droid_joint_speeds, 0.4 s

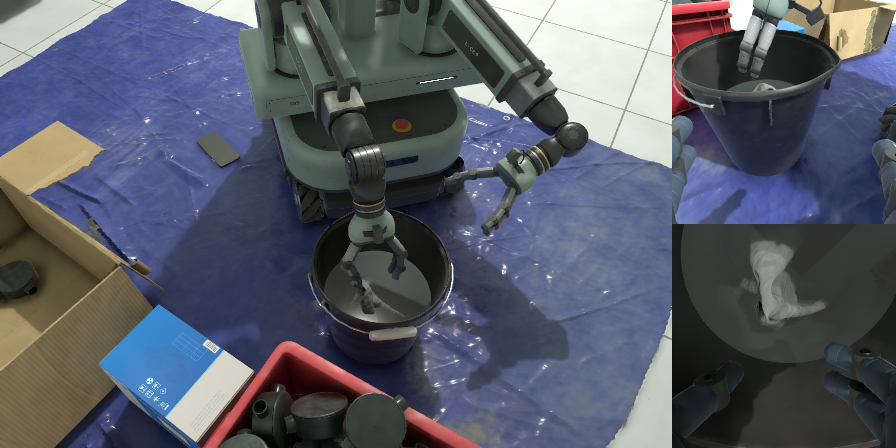R joints -4 84 37 0 -62 -90, 595 -136 243, 38 2 -93, -6 100 0, 59, tips 0 -39 146, 12 37 147, -12 37 147. L joints 20 73 38 65 -93 -23, 497 100 286, 15 -91 -40, -99 -14 -4, 126, tips 0 75 145, 12 -74 147, -12 -74 147. Torso joints 6. Camera 1131 -356 1136, -60 15 -79, 25 97 0

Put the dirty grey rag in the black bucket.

[0.00, 0.47, 0.001, 0.00, -0.47, 0.00, 0.41, 0.000, 0.000, 0.000, 0.000, 0.000, 0.000, 0.000, 0.000, 0.000, 0.00, 0.00, 0.000, 0.00, 0.00, 0.00, 0.00, 0.000, 0.000, 0.000, 0.000, 0.000, 0.000, 0.000, 0.000, 0.000, 0.000]
